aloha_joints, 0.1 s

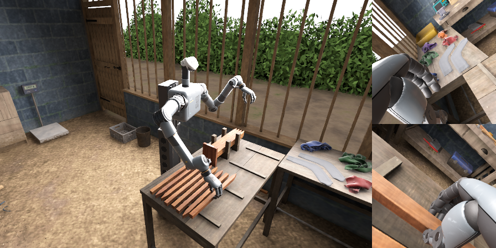R joints 57 95 -110 99 3 -15 112, 508 -488 864, 0 -1 -100, 98 -22 0, 19, tips 17 30 123, 25 66 124, 6 66 123, -14 65 120. L joints 8 37 28 136 53 -100 6, 479 377 1169, 19 -4 -98, -96 18 -19, 32, tips 17 -23 123, 26 -71 125, 6 -71 124, -15 -72 121. Torso joints 727. Base. Camera 804 -1440 1815, -41 80 -44, 89 46 0
[0.141, 0.653, 0.488, 2.368, 0.918, -1.738, 0.109, 0.33, 0.017, -0.023, 0.123, 0.026, -0.071, 0.125, 0.006, -0.071, 0.124, -0.015, -0.072, 0.121, 1.001, 1.650, -1.927, 1.724, 0.049, -0.256, 1.948, 0.20, 0.017, 0.030, 0.123, 0.025, 0.066, 0.124, 0.006, 0.066, 0.123, -0.014, 0.065, 0.120, 0.727, 0.000, 0.000, 0.000]

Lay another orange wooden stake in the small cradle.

[0.141, 0.653, 0.488, 2.367, 0.919, -1.738, 0.108, 0.34, 0.017, -0.022, 0.123, 0.025, -0.071, 0.125, 0.006, -0.071, 0.124, -0.015, -0.072, 0.121, 1.181, 1.702, -2.026, 1.907, 0.246, -0.386, 1.772, 0.05, 0.021, 0.061, 0.109, 0.023, 0.045, 0.116, 0.006, 0.057, 0.121, -0.013, 0.059, 0.119, 0.726, 0.000, 0.000, 0.000]
